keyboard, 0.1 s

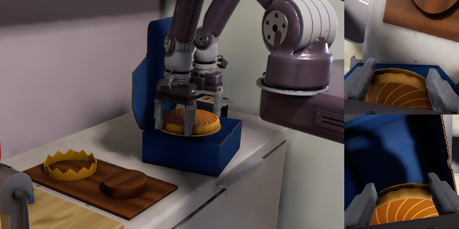R 108 412 1333, 4 100 4, 86 -1 -51, 80. L 19 414 1185, -3 100 -5, -86 0 50, 80. Base. Camera 555, 1 30 95, 100 -4 0

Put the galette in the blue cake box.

R> d4 w14 q2 x1 L> d8 w12 q2 x1
